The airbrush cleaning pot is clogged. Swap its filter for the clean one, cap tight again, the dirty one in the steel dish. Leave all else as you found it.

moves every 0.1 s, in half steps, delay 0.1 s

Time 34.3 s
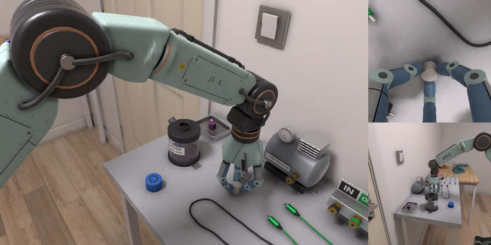C535 R532623365500600500421500561023t500481647i516510647m483510647e462523328

R472448527507482484500t500504499i496498499m504498498
R470456527508474482500t500508497i492495496m507496495
R472464527509472481500t500507497i492496497m505497496
R473468524508470482500t500507497i492495496m506496496
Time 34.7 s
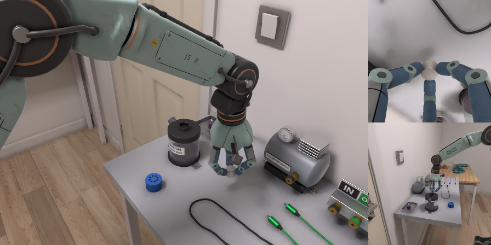C535 R527612370511599506414507551020t500481647i516509646m486508647e452514326

R475470523505468481500
R477470523505470481500i493495497
R476468525504468483500
R472470527499468487500
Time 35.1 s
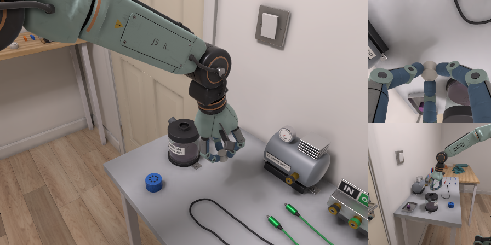C535 R522605375523596515406518530019t500482646i516510646m486508646e442508322

R473468528496466491500
R473468528492466497500
R473470528488466503500
R475472530486468508500
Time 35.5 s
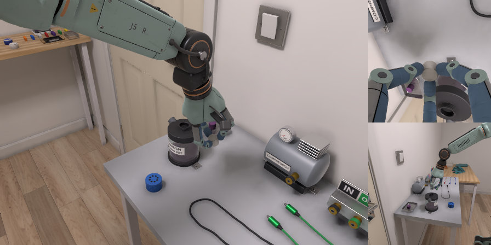C535 R516598381526595518403525505019t500482646i516510646m486508646e437505320

R475474530485470511500
R475478528485470511500
R474480530486470512500
R471482534485470515500
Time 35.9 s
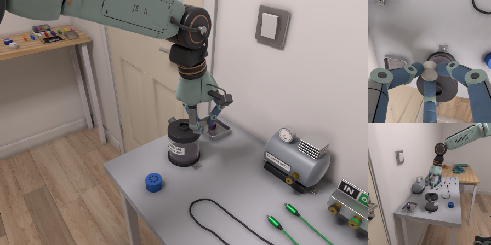C535 R510593387516598513404518480019t500482646i516510646m486508646e438506324

R465492540483472516500i493494496m505496497
R464500543485476515500
R471516534490484513500m505496498
R482528520494492507500
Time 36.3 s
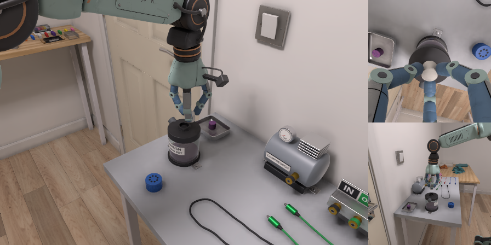C535 R502591396503600503409504459019t500482646i516509646m486508646e442511332

R490522508497496503500
R497508503
hold
hold
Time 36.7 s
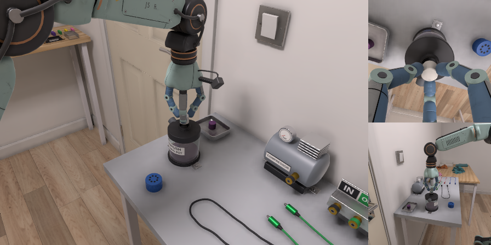C535 R499594398500600500411500455019t500482646i516509646m486508646e443513335

R500508500
R500518500
R500520500
R500518500
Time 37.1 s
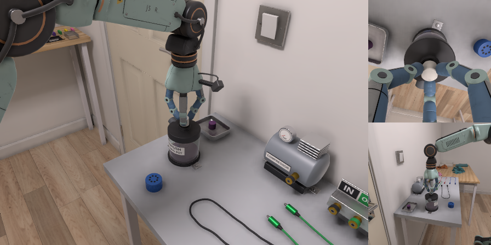C535 R499597398500600500411500455019t500482646i516509646m486508646e444513335

R499512498
R500510500t500507497i492493496m506495497
Rt500506497i493494496m505496497
hold
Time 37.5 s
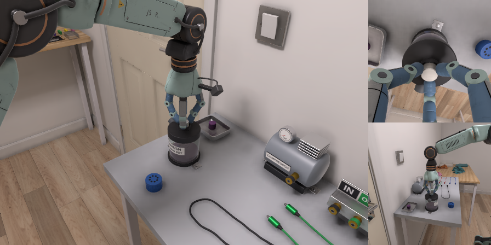C535 R499599398500600500411500455019t500482646i515509646m486508646e444514335

hold
R500500500500502500500t500503499i496497499m503498499
Rt500501500i500500501m500500501
R500500500500502500500t500498500i502501500m498501500
Rt500496500i503502500m496502500
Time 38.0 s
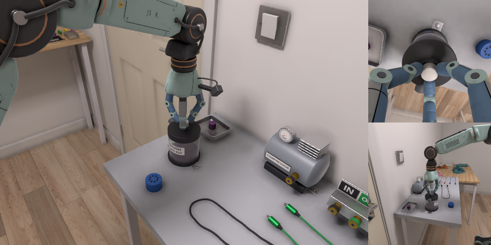C535 R499599398500600500410500456020t500481646i516510646m485508647e444514335

R500498500t500489499i509505499m489506499
R500492500500498500500t500478500i520511500m479512500
R500480500t500476500i522512500m477513500
R498470496m483510500
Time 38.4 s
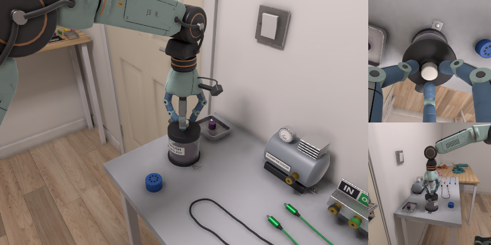C535 R499598398500600500410500456041t500470646i524514646m476513646e444513335

R488466481t500492500
R476470462500498500500
R461484442
R452506431500496500500
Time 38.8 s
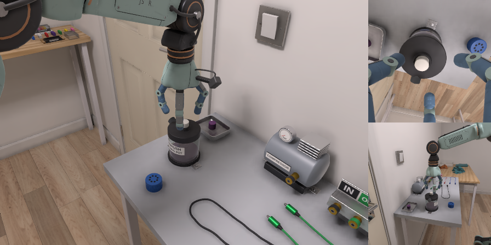C535 R497592394500600500411500455077t500453646i540523646m460523646e440510331

R451526427
R454542430498496501500
R460558439498494501500
R466568449
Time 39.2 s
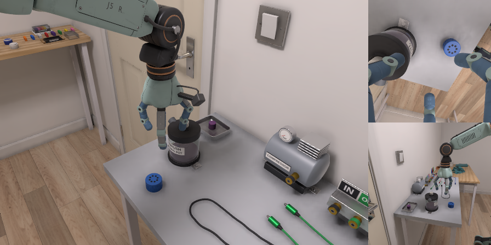C535 R486597379500600500412500452078t500453646i540523646m459523646e431502319

R474574463500496500500
R483574475
R492560486
R496540495
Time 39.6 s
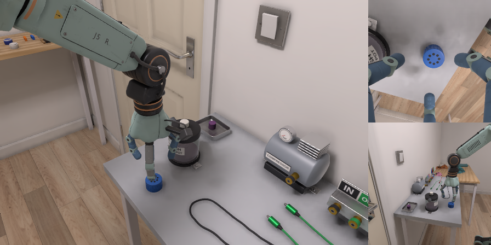C535 R480612370500600500413500450078t500453646i540523646m459523646e430502317

R497520499500498500500
R500506500
hold
hold
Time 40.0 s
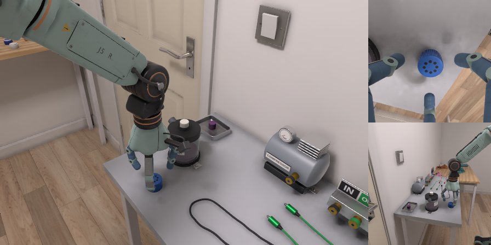C535 R480618369500600500414500449078t500453646i540523646m459523646e432503319

R500514500t500506500i495497500m505497500
R499528498t500512500i490494500m510494500
R499532498t500512500i490494500m510494500
R499528498t500512500i490494500m510494500
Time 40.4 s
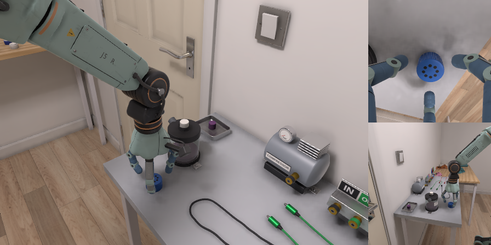C535 R480622369500600500414500449064t500461647i535520646m465520646e433503320

R500520500t500512500i490494500m510494500
R500512500t500511500i490494500m510494500
Rt500503499i497498499m504498499
Rt500511496i486492494m514492494
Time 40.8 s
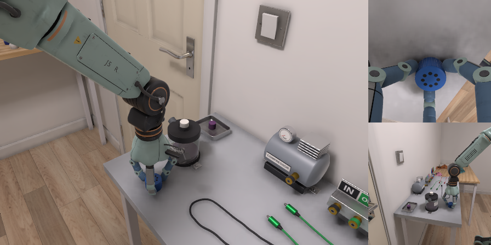C535 R480625369500600500414500449039t500474647i524514647m476514647e435505322

R500494500t500519491i476486487m523487487
R501484502t500524488i470483482m528484483
R504460505t500525487i469482480m530483481
R506434510t500520491i475485486m524487487
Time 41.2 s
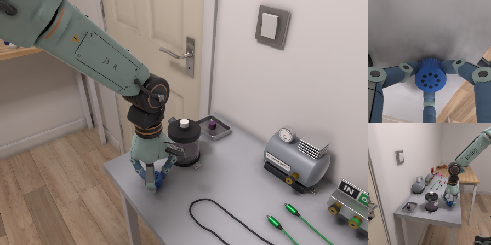C535 R480623369500600500414500449034t500476645i523513645m478512645e435504321

R514414523500496500500t500517493i478486489m521489490
R523406534498494501500
R531410544498494501500t500519491i475484486m524487487
R537414552500494500500t500522489i472483483m527486484
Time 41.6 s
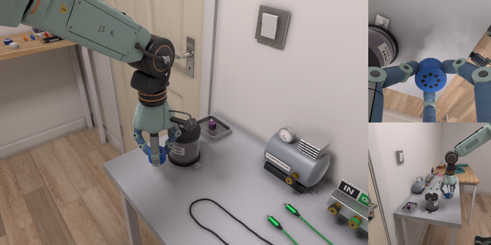C535 R484604375500600500415500447035t500476645i523513646m478512645e431502318

R540420559500492500500t500525488i469481480m530484482
R543428567500492500500t500525487m529484482
R547452573500494500500
R549476573500496500500
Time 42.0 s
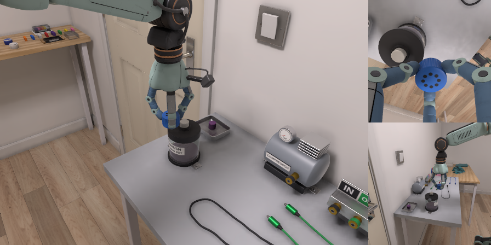C535 R493587388500600500418500442034t500476645i523513645m479512645e435505324

R537508552
R520528528
R506524510502498499500t500522489i471482482m526485484
Rt500516493i477486488m520489490
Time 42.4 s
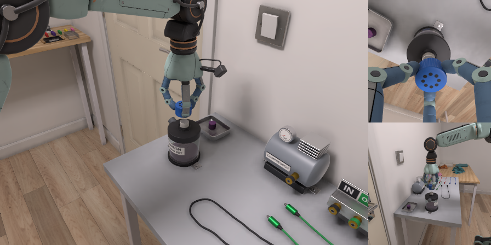C535 R499589398500600499419500441034t500476645i523513645m479512645e442512334

hold
hold
R501510502
R501520502
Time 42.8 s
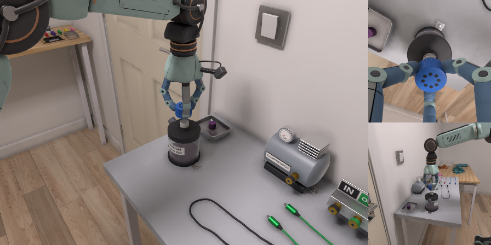C535 R499590398500600500420500440035t500476645i523513646m478512645e443512334

R501526502500498500500
R501530502500496500500
R500530500
R500526500500498500500
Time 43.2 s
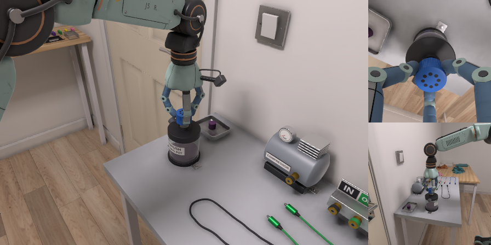C535 R499596399500600500421500439035t500476645i523513646m478512645e443513335

R500518500500498500500
R500510500500500500500
R500506500500512500500
R500502500500530500500
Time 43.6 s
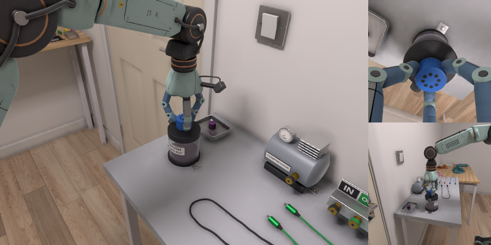C535 R499599398500600500420500439035t500476645i523513646m478512645e444514336

R500502500500564500500t500520491i474484485m523488488
R500502500500594500500t500522489i471482482m526486485
R500502500502608499500t500525487i468481479m529484482
R499502498502610499500
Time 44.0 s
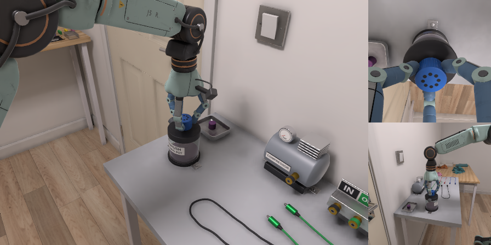C535 R500599398500600500401500489034t500476645i524513645m479512645e444514336

R499502498501608502500
R497502499501610502500
R497502499500612500500
R497502499500612500500
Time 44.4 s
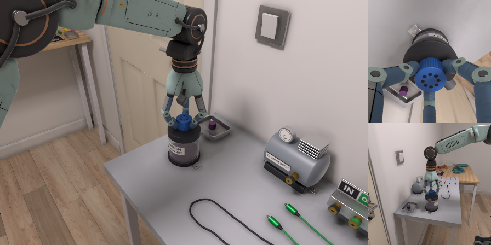C535 R500599398500600500424500565034t500476645i523513645m479512645e444514335

R497502499500610500500
R496502500502610499500
R496502500502610499500
R496502502503612501500
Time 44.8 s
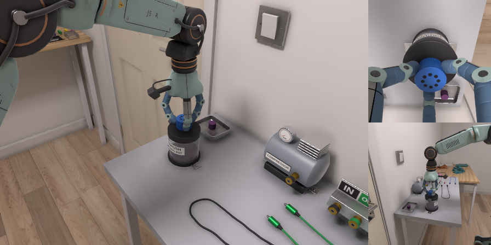C535 R500600398501600500497500600034t500476645i523513645m478511645e444514335

R496502502501608502500
R496502502500608500500
R497502503500608500500
R497502503502610499500i470480480m530485482
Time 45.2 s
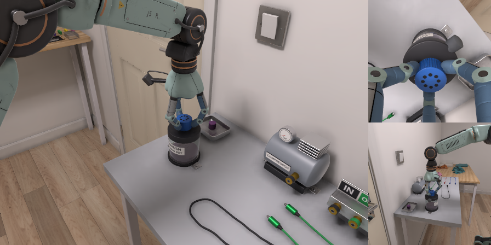C535 R499600398500600500572500570034t500476645i523513645m478512645e444514335

R497502503502608499500
R497502503500612500500
R498502505500610500500
R498502505500608500500
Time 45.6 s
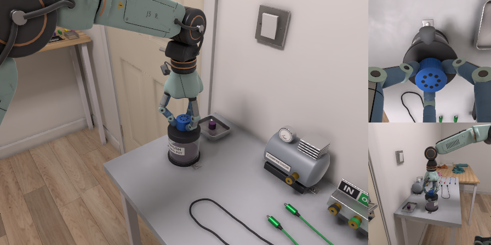C535 R499600398500600500600500494034t500476645i523513645m479512645e444514335

R500502504502608499500
R500502504502608499500
R500502504500610500500
R502502504500612500500
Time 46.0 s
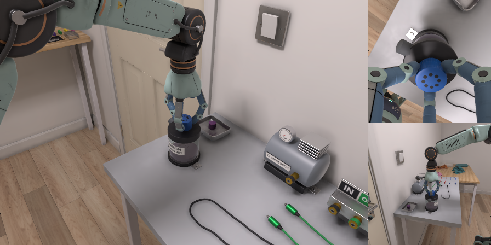C535 R499600398500600500564500423034t500477645i523513645m479512645e444514335

R502502504500610500500
R501502502500610500500
R501502502500610500500
R501502502500604500500
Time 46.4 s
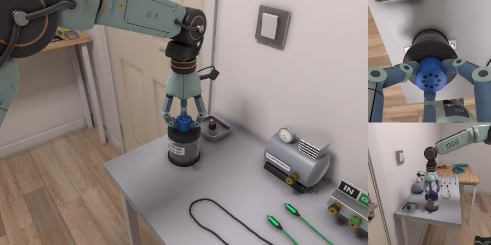C535 R499600398500600500487500401034t500476645i524513645m479512645e444514336

R501502502500564500500
hold
hold
hold
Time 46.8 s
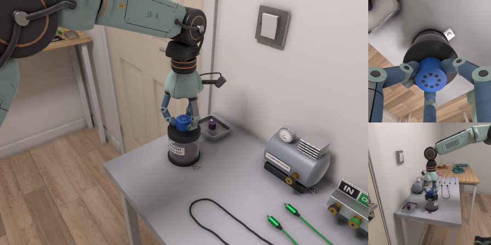C535 R499600399500600500450500413034t500476645i524512645m479513645e444514336

R499500498t500512495i483490492m515491493
R499498498500498500500t500499500i499500500m501500500
R499498498t500498500i502501500m498501500
R499498498500496500500t500497500i503502500m497502500
R500500500500490500500t500497500i503502500m497502500
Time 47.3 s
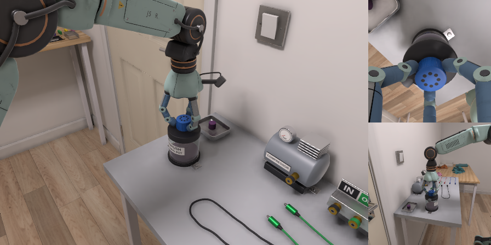C535 R499600398500600500452500413039t500473646i526513646m477513646e444514336

R500500500500478500500
R500500500500444500500t500498500i501500500m498502500
R500500500500408500500t500497500i500501500m497502500
R500500500500394500500t500497501i501501501m497502501
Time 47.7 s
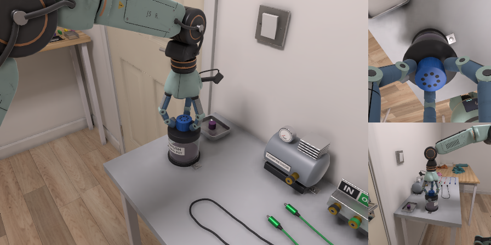C535 R499600398500600500481500402044t500471646i528515646m475515646e444514335

R500500500500390500500t500497501i501502501m497501501
R500500500500390500500
R500500500500390500500
R500500500500388500500t500499500
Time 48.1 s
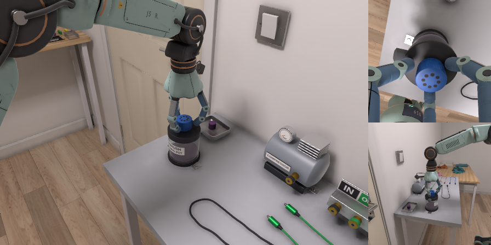C535 R499600398500600500559500419049t500467647i529516647m472516646e444514335

R500500500500388500500
R500500500500388500500
R500500500498390501500
R500500500498390501500
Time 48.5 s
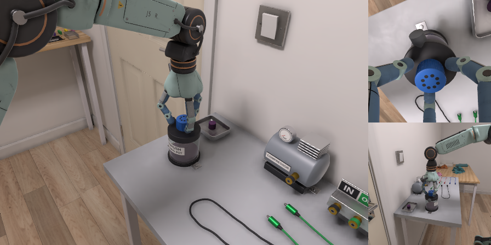C535 R499600398500600500599500489050t500467647i529516647m472516646e444514335

R500500500500390500500
R500500500500390500500
R500500500500390500500
R500500500500388500500
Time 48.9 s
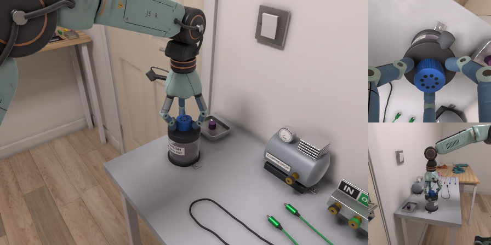C535 R499600398500600500575500566050t500467647i529516647m472516646e444514335

R502500499500390500500
R500500500498390501500
R500500500498390501500
R500500500500390500500
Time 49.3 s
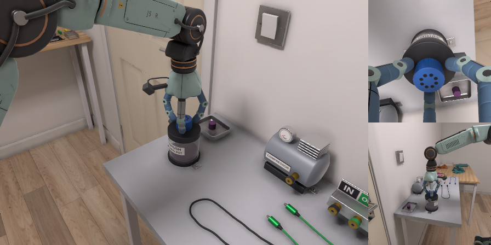C535 R499600398500600500501500600050t500467647i529517647m472516646e444514336

R500500500500392500500
R500500500500388500500
R500500500500388500500
R500500500500390500500
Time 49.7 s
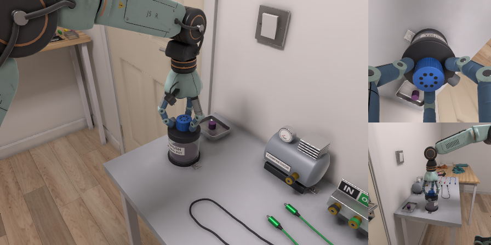C535 R499600398500600500427500569050t500467647i529517647m472516646e444514335

R500500500500392500500
R500500500500388500500
R500500500499390498500
R500500500499388498500
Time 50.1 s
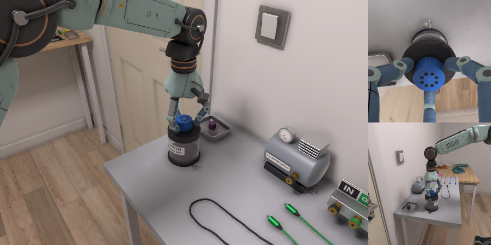C535 R499600398500600500400500493050t500467647i529517647m472516646e444514335

R500500500500396500500
R500500500500434500500
hold
hold
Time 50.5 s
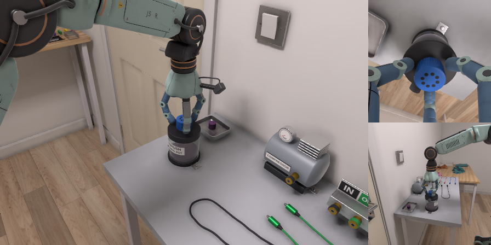C535 R499600398500600500421500438050t500467647i529517647m472516646e444514335

hold
Rt500505500i496498500m504498500
R500500500500504500500
R500500500500512500500t500505500i496498500m504498500
R502500499500526500500t500505500i496497500m504498500
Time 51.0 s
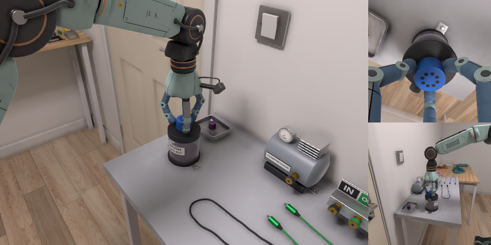C535 R499600398500600500420500440043t500471647i526515647m475515647e444513335

R502500499500560500500t500505500i496497500m504498500
R500500500500592500500t500501500i496497500m504498500
R498500501500606500500t500509496i487494495m512492495
R498500501500608500500t500519491i476488487m523486487
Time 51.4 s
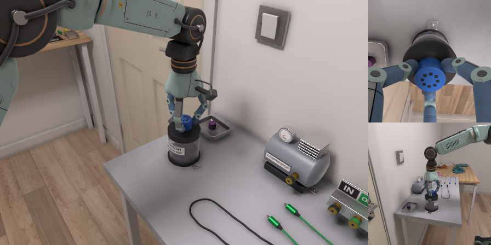C535 R499600398500600500401500488038t500473647i524512647m477514647e444514335

R500500500500610500500t500523489i472487484m525485484
R500500500502612499500t500520491i475488486m523486486
R500498500502610499500i475489487
R498498501500610500500
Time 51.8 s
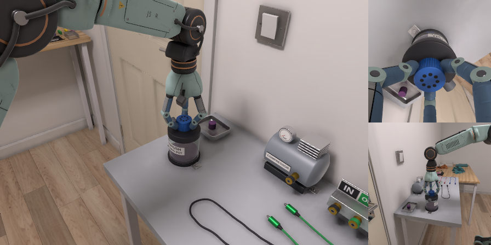C535 R499600398500600500424500565035t500475646i523511646m479513646e444514336

R498498501500610500500t500520491i474489486m523485486
R498498501502610499500
R500498500502610499500
R500498500502610499500
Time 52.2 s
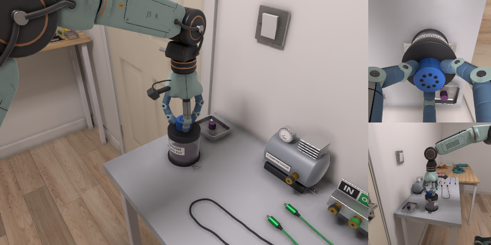C535 R499600398500600500496500600035t500475646i522512646m478512646e444514336

R501498502500610500500
R500498500500610500500
R500498500502610499500
R500498500502612499500
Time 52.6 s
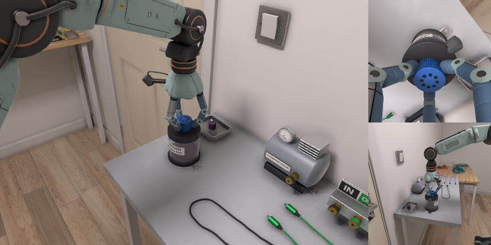C535 R499600398500600499570500571035t500475646i522512646m478512646e444514336

R500498500502612499500
R500498500500610500500
R500498500500610500500
R500498500502610499500m525485485
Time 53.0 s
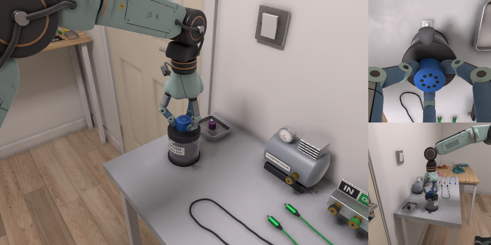C535 R499600398500600500600500495035t500475646i522512646m478512646e444514336

R500498500502610499500
R500498500500612500500
R500498500500610500500
R498498501499608498500
